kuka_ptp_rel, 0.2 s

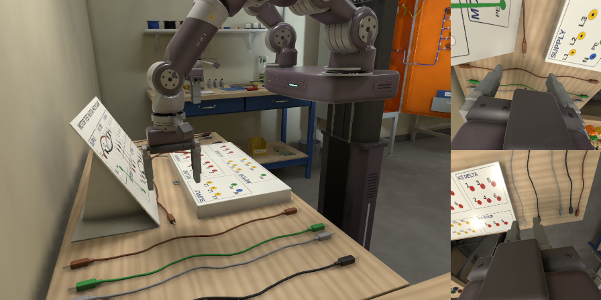R joints 19 35 -4 129 -1 19 -19, 373 -297 1034, 0 -1 -100, 1 -100 1, 30. L joints 7 58 16 67 0 39 -96, 555 250 940, 0 0 -100, -100 -1 0, 94. Torso joints 833. Base. Camera 635 876 1210, -29 -90 -31, -95 32 -3

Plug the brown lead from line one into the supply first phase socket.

L: PTP_REL {A1 -0.55, A2 1.76, A3 -0.21, A4 -1.40, A5 -0.03, A6 -0.06, A7 2.03}
L: GRIP(53.6)
